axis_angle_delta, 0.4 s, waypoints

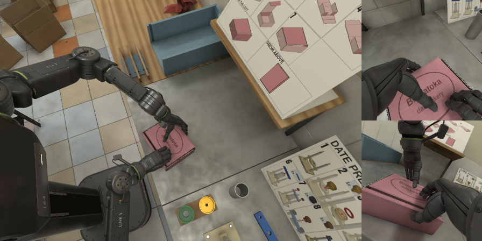R 435 22 882, 38 33 -86, 91 6 42, 47, tips 13 9 105, 17 68 105, 4 68 106, -10 69 102, -23 71 92. L 516 65 886, -25 -47 -85, -94 -10 34, 81, tips 12 10 103, 18 -91 103, 4 -91 105, -10 -90 102, -24 -88 85. Base. Camera 464 -192 1641, 12 38 -92, 94 -34 -2

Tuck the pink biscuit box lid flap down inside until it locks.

right position: 0.0 0.0 0.0; rotation: 0.27 -0.85 -0.46 0.1; gripper: 3.2; thumb: 0.2 0.5 0.0; index: 0.0 0.0 0.0; middle: 0.0 0.0 0.0; ring: 0.0 0.0 0.0; little: 0.0 0.0 0.0
left position: -0.3 0.0 -0.1; rotation: -0.02 1.00 -0.09 0.3; thumb: 0.0 -0.1 0.0; index: -0.1 0.4 0.2; middle: -0.1 0.2 0.1; ring: 0.0 0.0 0.0; little: 0.0 0.0 0.0
base: 0.0 0.0 0.0
